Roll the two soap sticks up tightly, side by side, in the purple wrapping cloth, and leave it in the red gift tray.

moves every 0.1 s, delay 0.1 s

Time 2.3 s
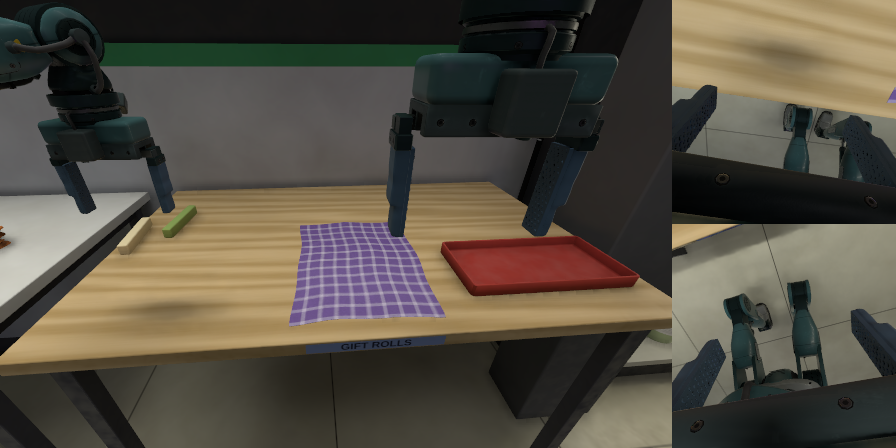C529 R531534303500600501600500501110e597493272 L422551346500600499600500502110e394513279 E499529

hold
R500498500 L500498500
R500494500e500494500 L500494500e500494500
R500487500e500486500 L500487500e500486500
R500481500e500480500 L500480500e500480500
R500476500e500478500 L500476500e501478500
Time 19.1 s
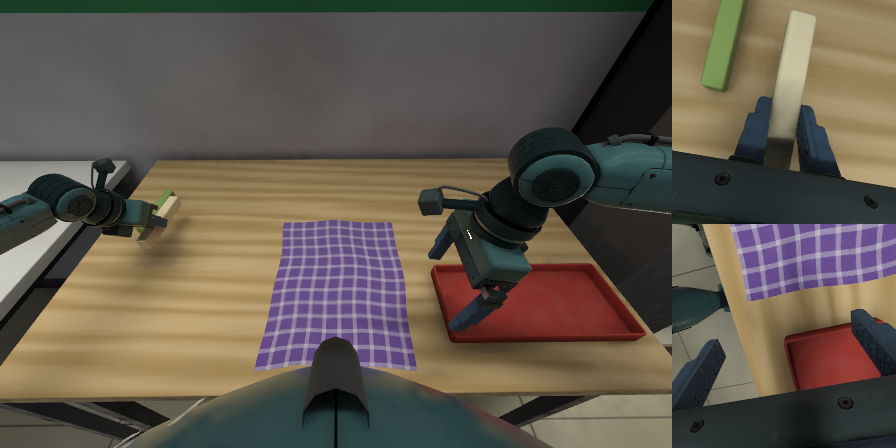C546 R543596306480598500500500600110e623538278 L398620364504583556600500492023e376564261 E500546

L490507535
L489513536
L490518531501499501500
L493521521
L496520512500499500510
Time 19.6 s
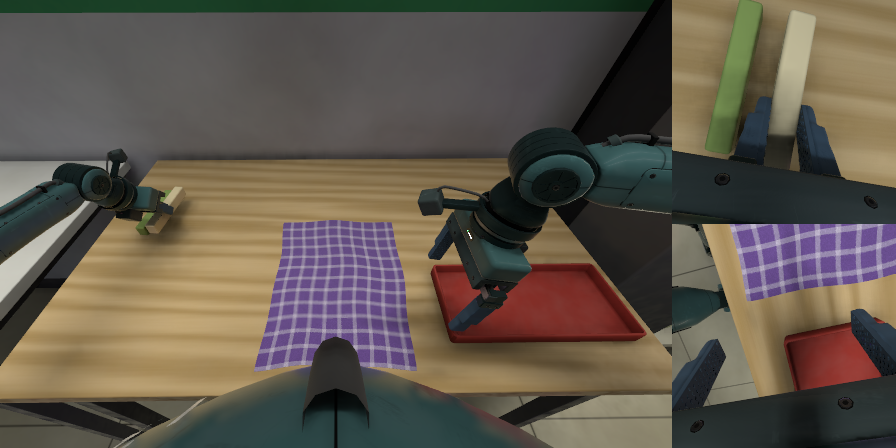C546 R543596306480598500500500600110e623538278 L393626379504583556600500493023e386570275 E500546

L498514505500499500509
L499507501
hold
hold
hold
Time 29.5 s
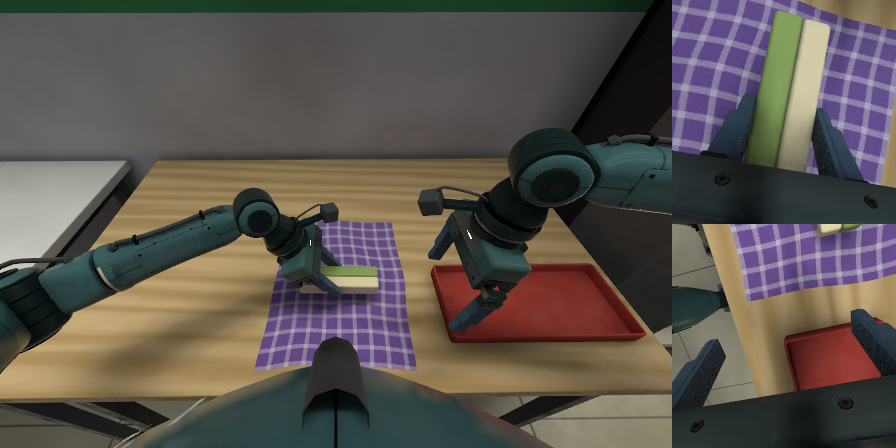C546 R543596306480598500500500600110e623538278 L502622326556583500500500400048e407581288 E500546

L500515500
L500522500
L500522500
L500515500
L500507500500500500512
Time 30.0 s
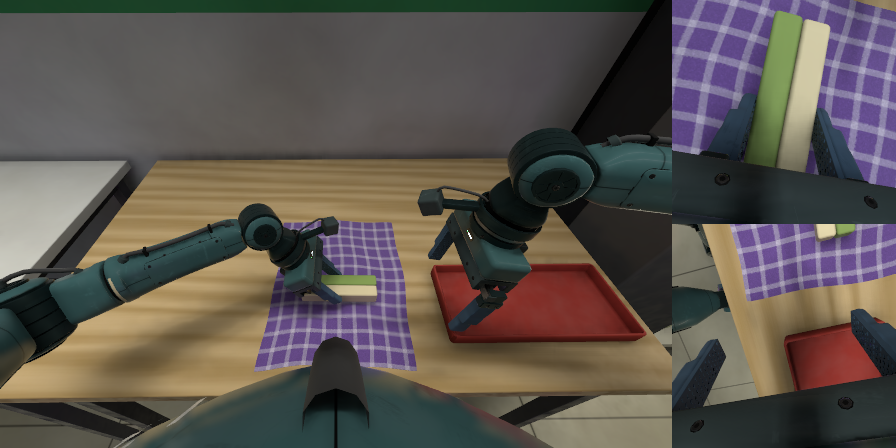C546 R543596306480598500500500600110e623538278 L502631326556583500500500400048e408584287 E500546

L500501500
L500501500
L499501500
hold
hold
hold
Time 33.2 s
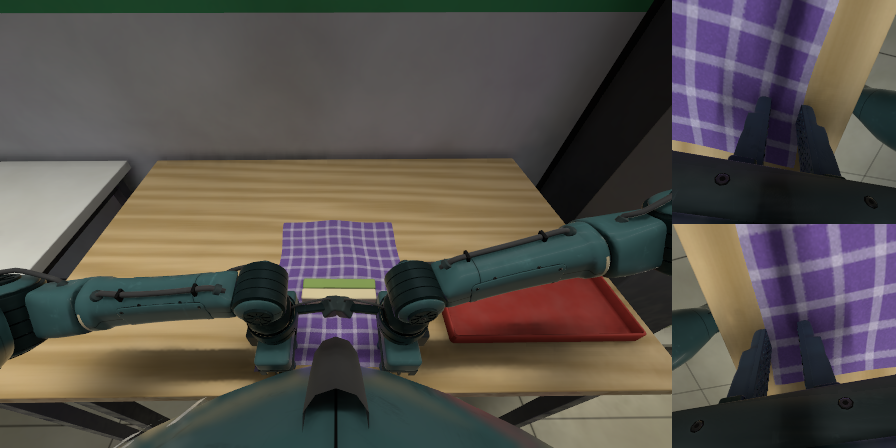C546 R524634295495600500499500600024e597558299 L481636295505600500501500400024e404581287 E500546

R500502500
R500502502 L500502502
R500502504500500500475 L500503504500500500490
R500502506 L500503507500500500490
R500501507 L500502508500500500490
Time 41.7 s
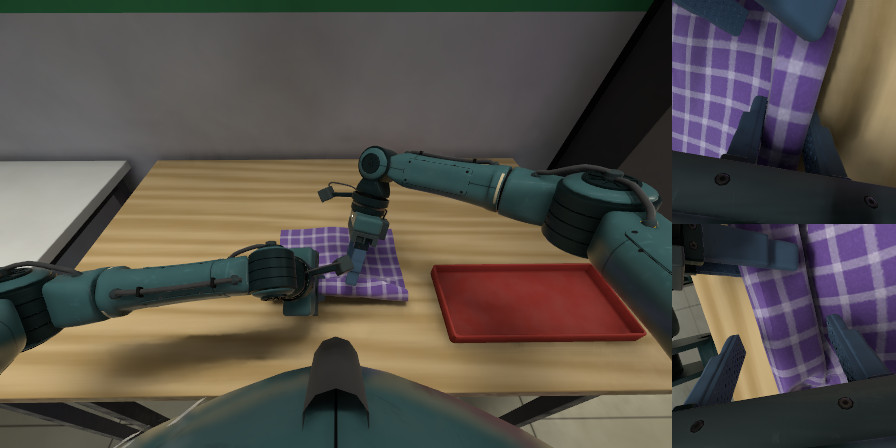C546 R510621330476587456500545589072e576559307 L493632327524589538501539408030e407581289 E500546

R504496491531500500500 L500502497468501500500
R502498490532500501500 L500501496467501500500
R500500490532499501500 L501500496467500500500
R497502489532499500500 L501498496467500500500
R495502490533499500500 L500497496467500500500
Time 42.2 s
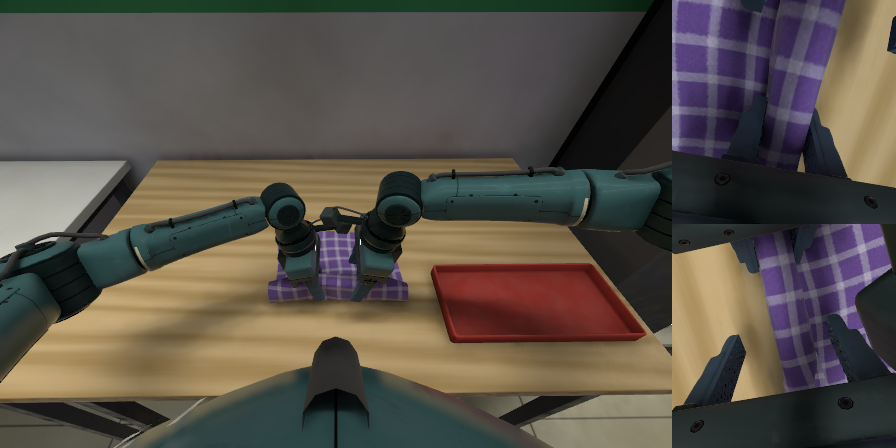C546 R511620326476596510500489599072e594551302 L493632326524595483501482402030e415577296 E500546

R492504492533500501500 L500497496467500500500
R491506494533500501500 L500497497468500500500
R490509499530500501500 L500497498473500500500
R491510505526500501500e483525501 L500498499481500500500
R494511512517500501500e487517500 L500499500490499500500
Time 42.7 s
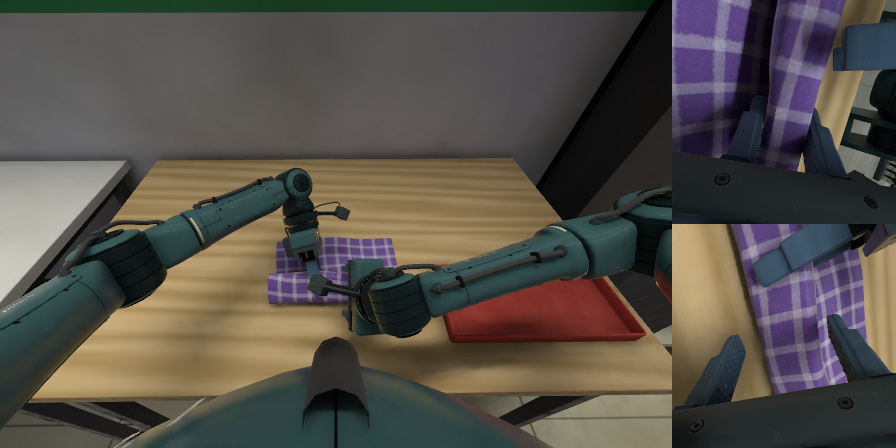C546 R507624322475576560500438579072e592560301 L493631324525572436500434425030e433577301 E500546

R497510517508500500500 L500500500496499500500
R499508514
R500504507501500500468
R500503502
R500505500
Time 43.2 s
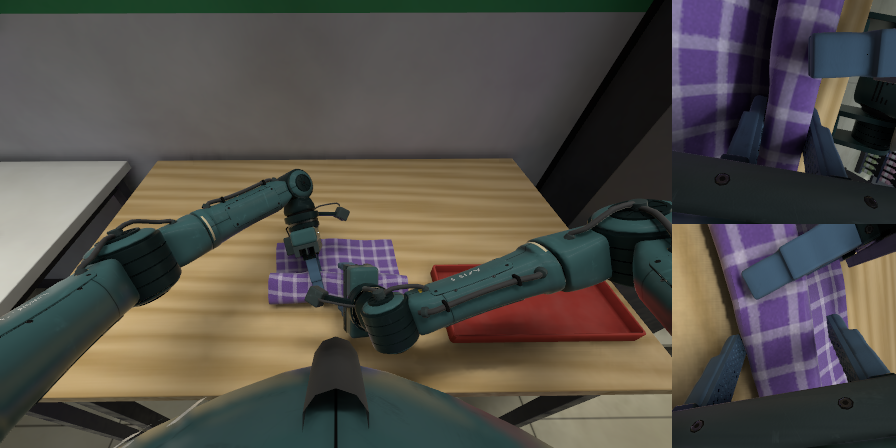C546 R506627328475569568500430571071e589565302 L493631325525568432501429429030e438577302 E500546

hold
hold
hold
hold
hold
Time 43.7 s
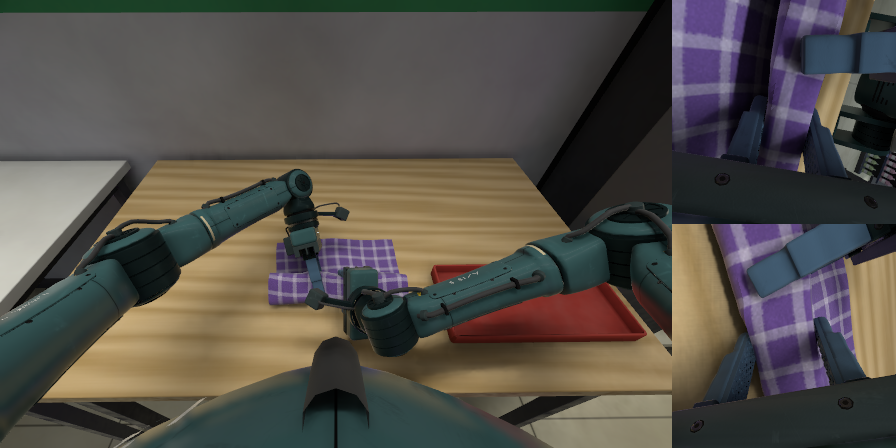C546 R506628327475569568500430571051e589566301 L493631324526569432501429429030e438577302 E500546

hold
L500499500500501500514
L499497502
R500500500499500500500 L498491509
R500500500497500500500 L496485516501500500500
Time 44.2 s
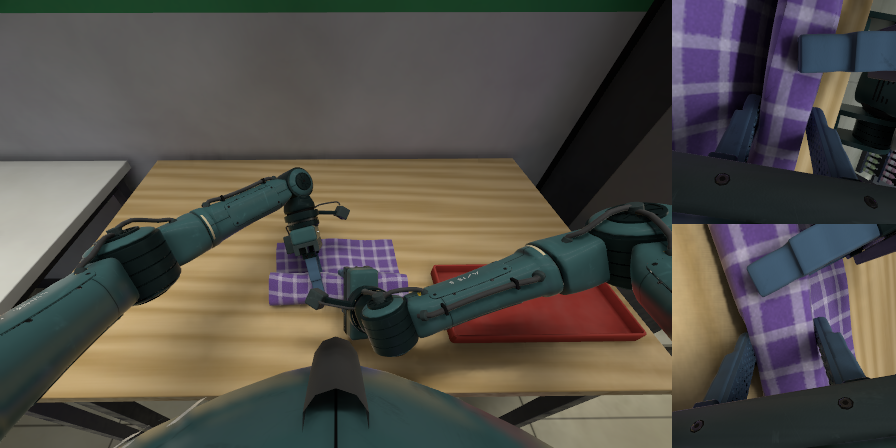C546 R506628327475569568500430571050e589566301 L493630325525569432501429429044e438577302 E500546

R500501500489500500500 L494482517508500500500
R500503499481500500500 L493484513516500500508
R500504498475500500500 L492488505522500500500e457492496
R500505497473500500500 L493492497525500500500
R501506498471500499500 L493495492528500500500
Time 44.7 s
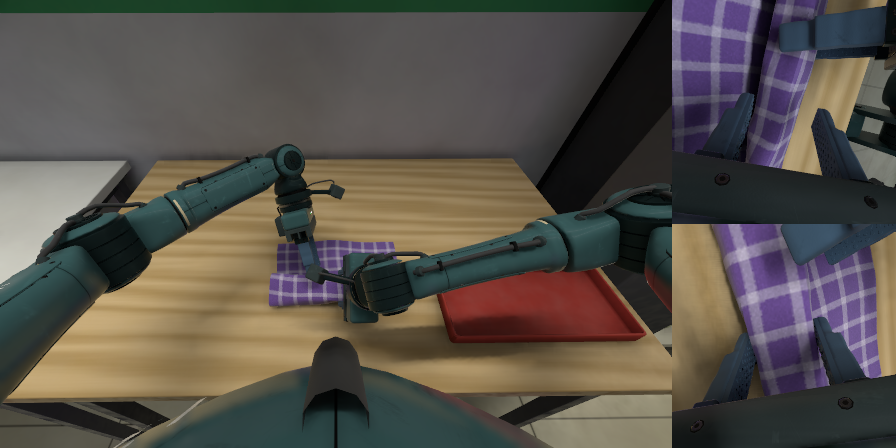C546 R506630327475585546500453588050e590560302 L490622331525583451501449414052e429572303 E500546

R501507497469500499500 L495496490530500500500
R500506497467500500500 L497497489532500500500
R500503497466500500500 L499498489532500499500
R499500498467500500500 L502500489532501499500
R498495497467500500500 L504501488532501500500
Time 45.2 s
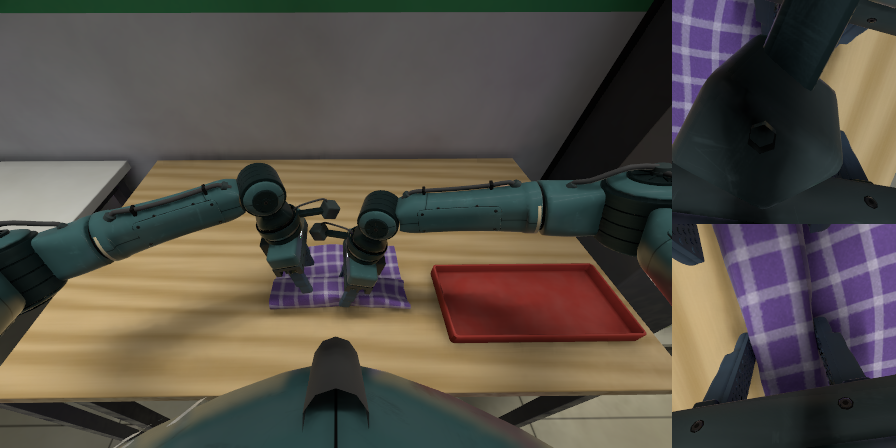C546 R506631327476597493500508600050e586555305 L488621326525597503501503400052e408571295 E500546

R499495496466500500500 L506503489533500500500
R500495497466500500500 L508504491533500500500
R500495498469500500500 L509506494532500499500
R500496499473500500500 L510508498530500499500
R500497500481500500500 L508512505523500500500
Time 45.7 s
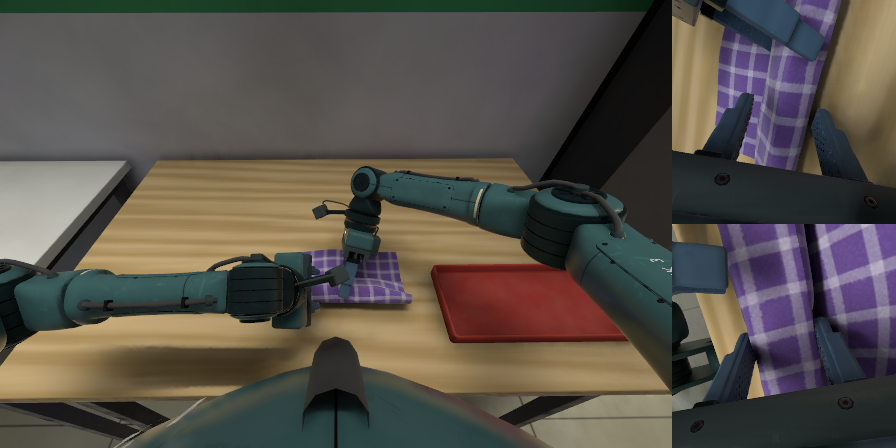C546 R506629326475577441500561579050e571564307 L491623321525580555501557418052e403578288 E500546

R500498500490500499500 L505515515514500500500
L502515519506500500500
L500511515
L499506509
L499502504500500500468
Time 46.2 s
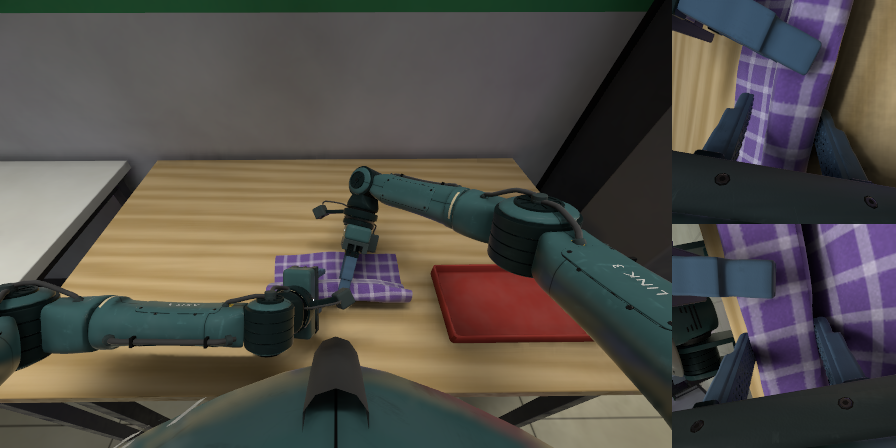C546 R506628326476569431500571571050e561567307 L493630327525569568501570429052e406584285 E500546

L499502501
L500502499
hold
hold
L500499501
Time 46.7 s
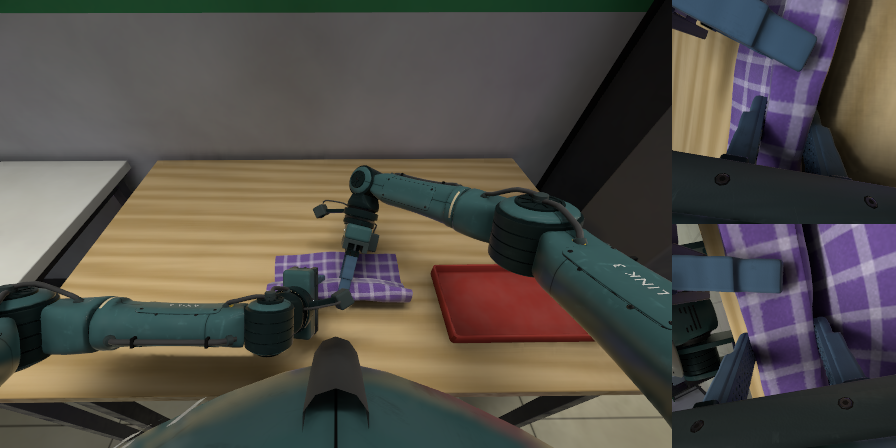C546 R506628326476569432500571571050e561567307 L493631327525569568500570429030e405585285 E500546

hold
R500500499499500501514
hold
R500499500500500500500 L501500500
R502497505 L501501500498500500500e500497503
R505491512502500500500 L500501500495500500500e500493505
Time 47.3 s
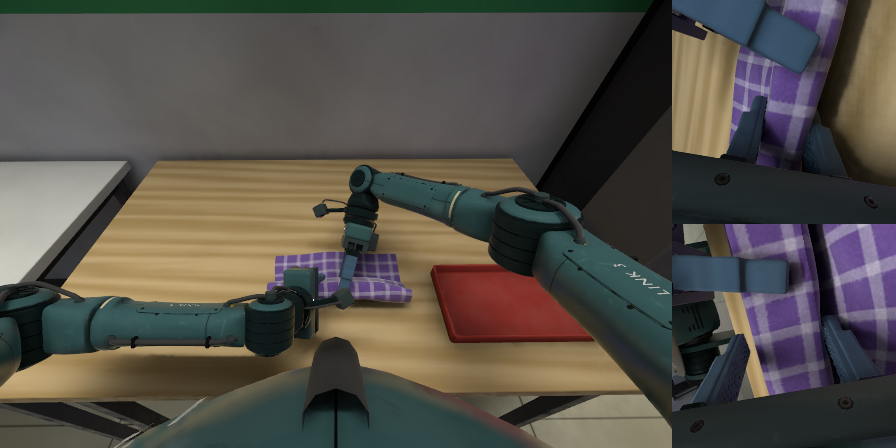C546 R506627326476568431500571570064e561567307 L493631328524569568500570429030e406585285 E500546

R507486513509500500500 L500500500487500500500
R508485510518500500500e536477504 L500501498478500500500
R509488504524500500508e548472501 L500502498472500500500
R508492498528500500500 L500502497470500500500
R506494494530500500500 L499503497469500500500
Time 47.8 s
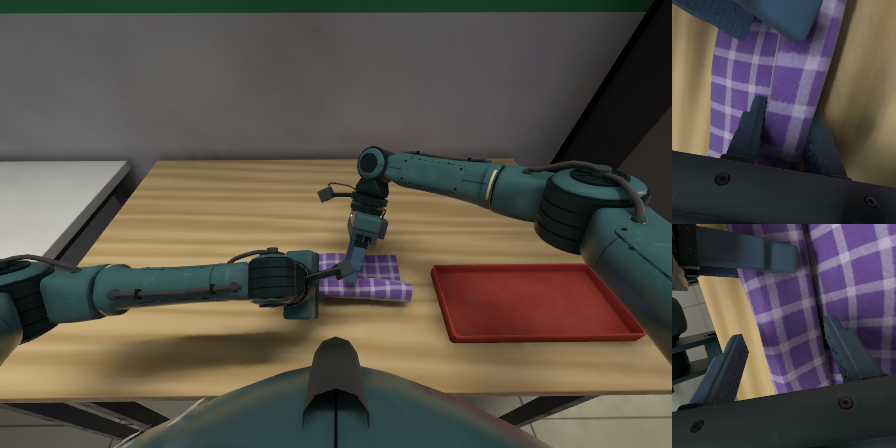C546 R510621331476584452500549587071e573558308 L493631328524587542501543410030e406578290 E500546

R505496492531500500500 L500503496468500500500
R503497491532500500500 L500503496467500500500
R501499489532500501500 L500501496467501500500
R498500489532499501500 L500499496467500500500
R496502490533499500500 L501497496467500500500
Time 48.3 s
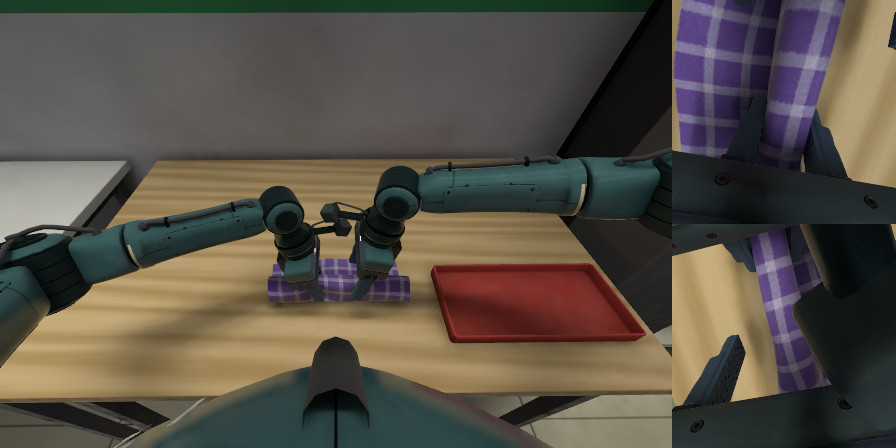C546 R511620326476597506500494600072e593548303 L493632326525596487501487401030e413574296 E500546

R493504491533500500500 L501497496467500500500
R491506492533500501500 L500498497467500500500
R490507497531500501500 L500497498470500500500
R490509504528500501500 L500498498478500500500
R492511510522500501500 L500498499487500500500
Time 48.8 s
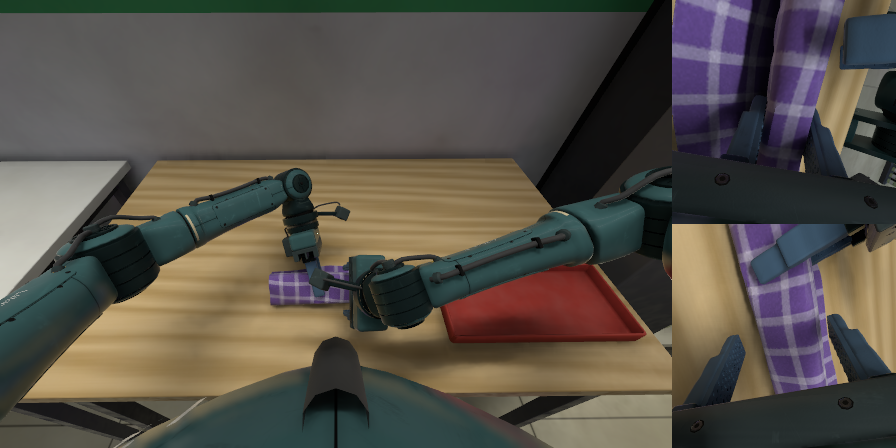C546 R507623322475579557499441581072e591554303 L493631325525574437501435424030e431575302 E500546

R496511515512500501500e491513500 L500499500494500500500
R498509515504500500500
R499505510
R500504502500500500468
R500504500
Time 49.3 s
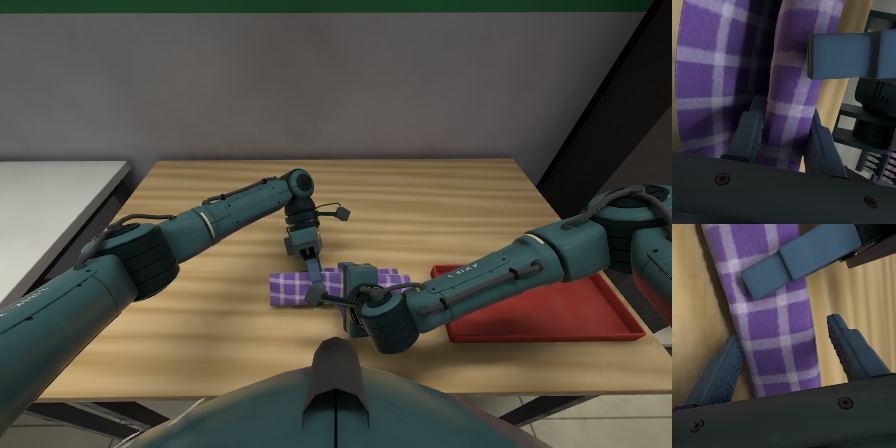C546 R506627328475569568500430571072e587561304 L493631324525569432500429429030e438576303 E500546

R500504499
hold
hold
hold
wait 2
L500499500500500500515
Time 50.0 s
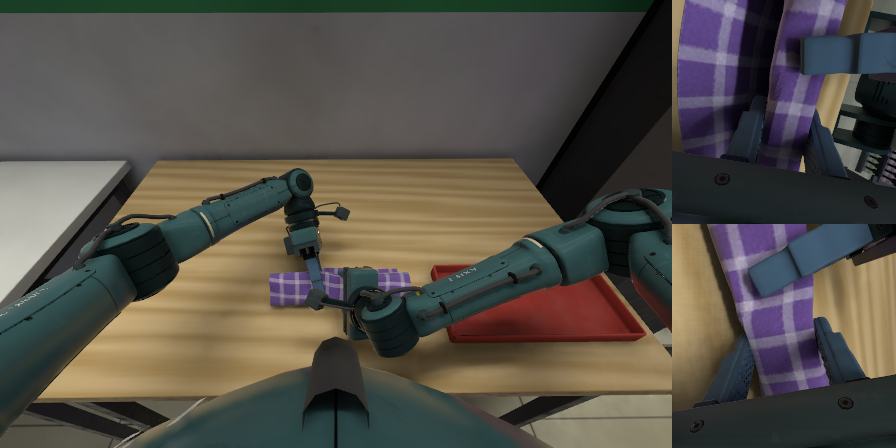C546 R506628327475569568500430571051e587562303 L493631325525569432501429429030e437576303 E500546

L499497501
R500500501499500500500 L498491508
R500500500497500500500 L496486516501500500500
R501501500489500500500 L494483517508500500500
R501503499481500499500 L492484513516500500507
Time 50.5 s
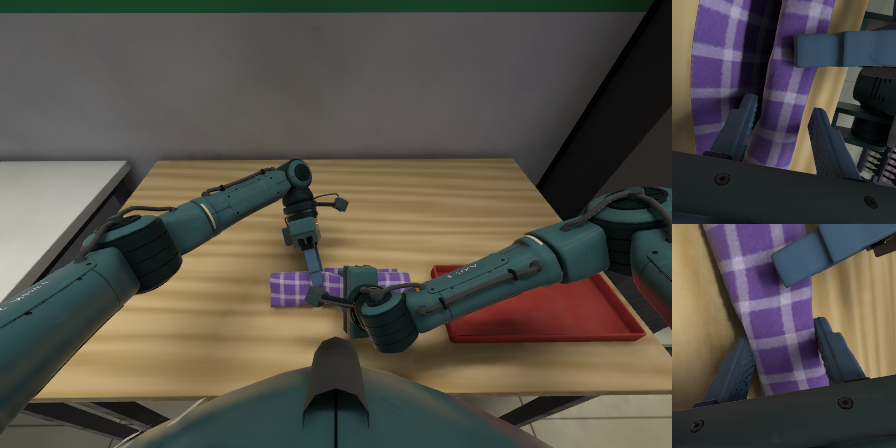C546 R506629327475571566500432574051e587562303 L492626329525570433501430428045e439573304 E500546

R500504498476500499500 L491488505522500500500e456490496
R499504497473500500500 L493492498525500500500e452491492
R500506497471500500500 L494494493528500500500
R501506497469500499500 L495495491531500499500
R501505497467500499500 L497497489532500499500
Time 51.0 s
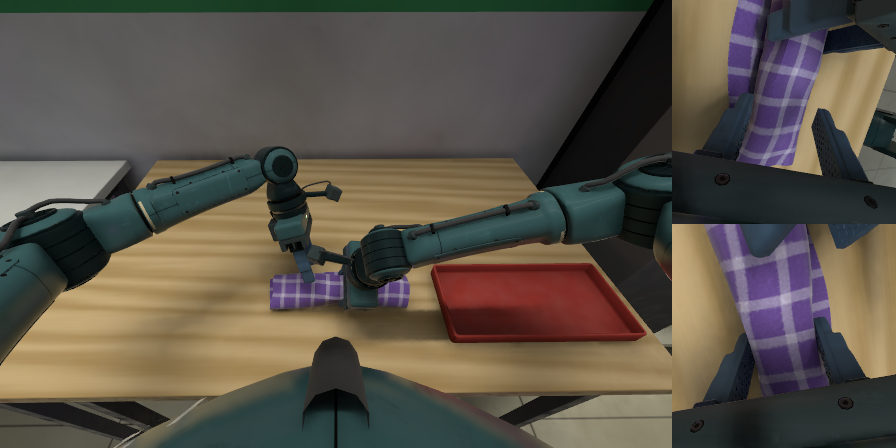C546 R506630327476593527500472596051e588552305 L488621330524592469501468405052e419568301 E500546

R500503497467500500500 L499499488532500500500
R499500498467500500500 L502500488532501500500
R499496498467500500500 L504501488532501500500
R499495496466500500500 L506503489533500500500
R499495496466500500500 L508505491533500499500
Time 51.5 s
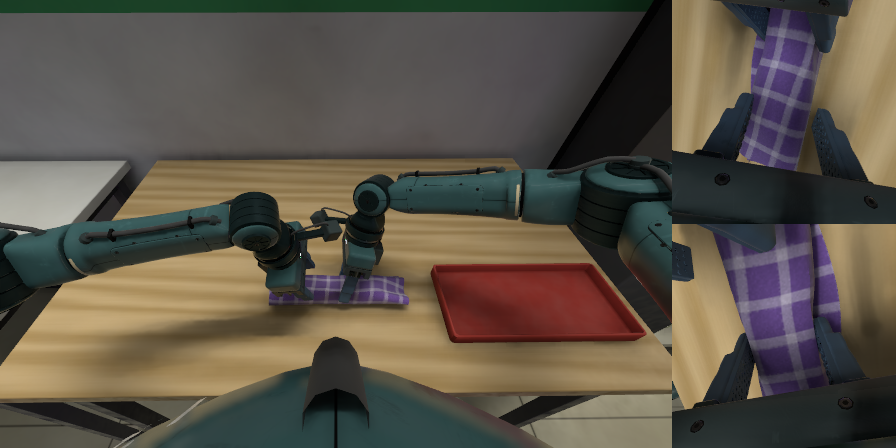C546 R506630327476593471500530595050e581555307 L489621324524594525501526403052e403568293 E500546

R500495497469500500500 L509506494532500499500
R500496498472500500500 L509508498530500500500
R500496500480500500500 L509511506523500500500
R500498500490500500500 L506515516514500500500
L502514519506500500500
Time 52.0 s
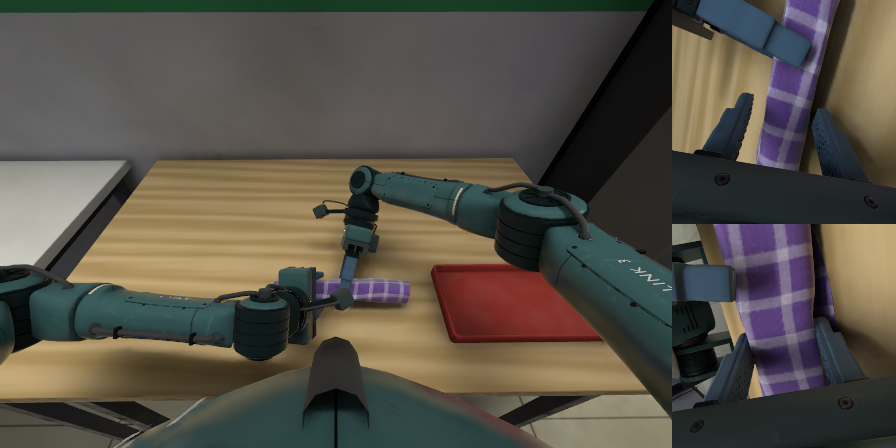C546 R506628326476569432500570571050e563565307 L493626323524571566501568427052e405580288 E500546

L500511515
L499506508
L499503503500500500468
L500502500
L500502499
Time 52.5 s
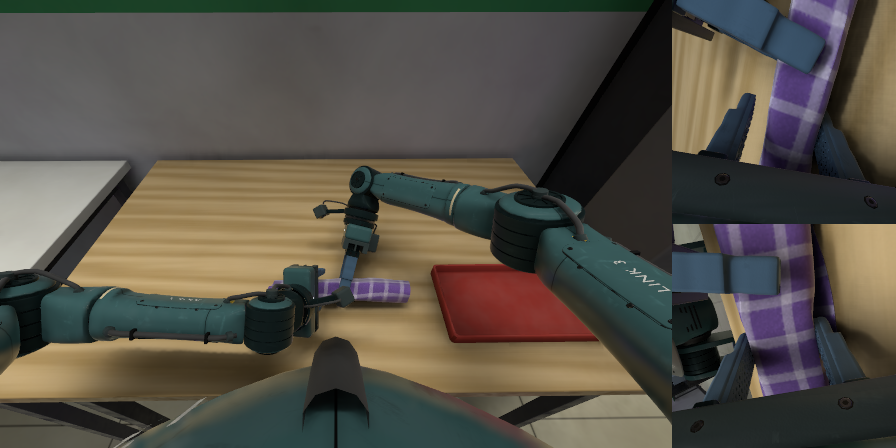C546 R506628326476569431500571571050e561566307 L493630328524569568501570429045e406581287 E500546

L500501499
hold
hold
hold
hold
R500499499499500500515e498497501
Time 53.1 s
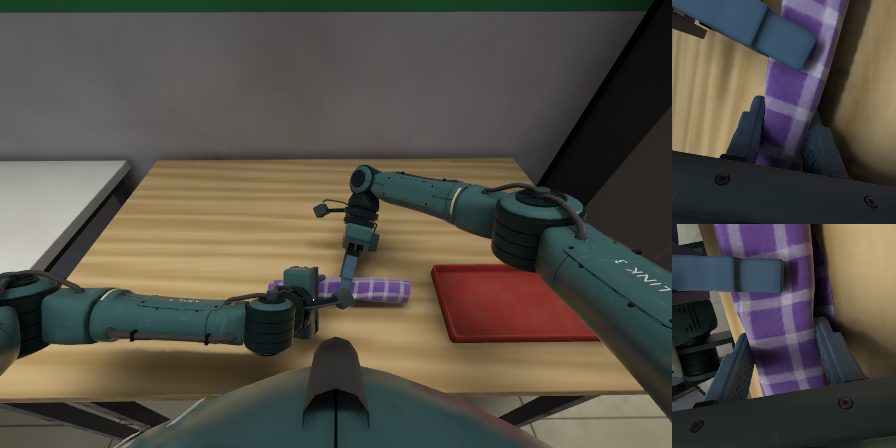C546 R506628326476569432500570571050e562565307 L493631327524569568500570429031e406582287 E500546

R500497500
R502492506501500500500 L500500500498500500500
R505487513504500500500 L500501498492500500500
R508485513512500500500 L500501499483500500500e500485510
R509487508520500500507 L500501499475500500500
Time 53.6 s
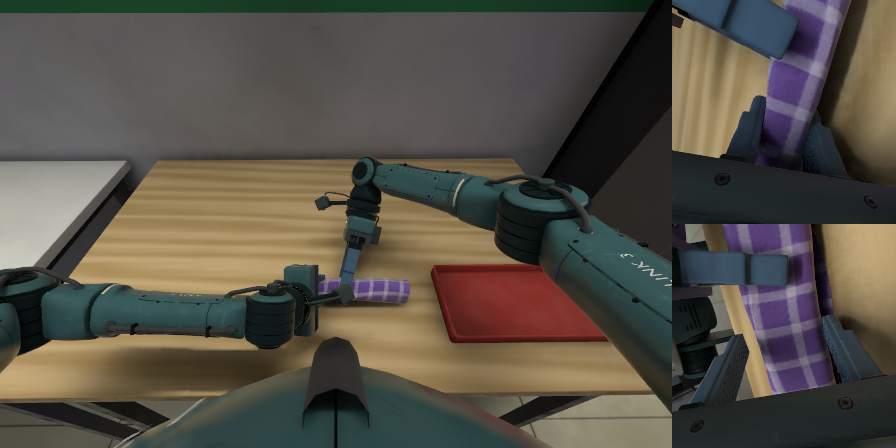C546 R507624329476571434500568574065e562563308 L493631327524574563500565424031e406581288 E500546

R509490502526500500500 L501501498471500500500
R507492497529500500500e548472494 L501502497470500500500
R505494493531500500500e544471491 L500502497469500500500
R504496491532500500500e536474490 L500502496468500500500
R502499490532499500500e527477491 L500501496467500500500
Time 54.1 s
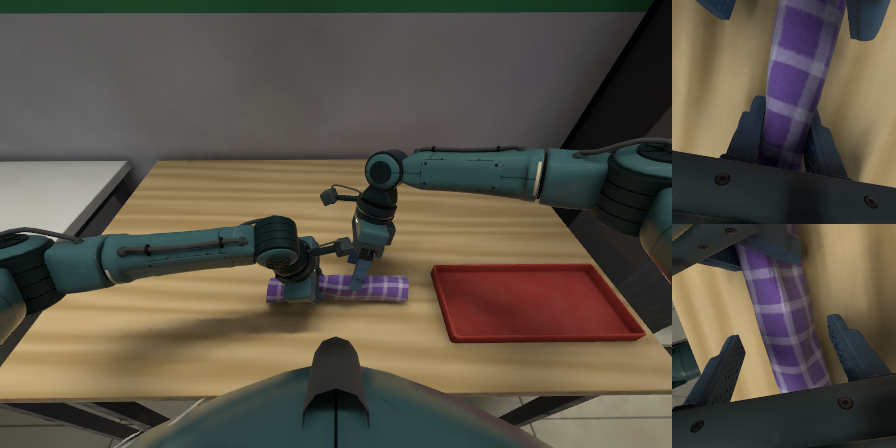C546 R511620329476594477500524597072e584550307 L493632327524595518501518402031e408572295 E500546

R500500490532499500500 L500500496467500499500
R497502489532499500500 L500498496466500499500
R495502490532500501500 L500497496467500500500
R492504491533500501500 L501498496467501500500
R491506494533500501500 L501498497468500500500
